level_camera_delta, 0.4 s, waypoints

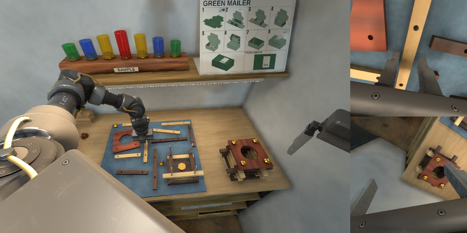R 319 293 137, 0 100 0, -73 0 68, 110. L -174 720 469, 0 100 0, 99 0 10, 31. Base. Head 32 46. Camera 761, 0 72 70, 100 0 0

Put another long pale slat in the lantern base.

R500500500 L500517499500500500500 B500500500
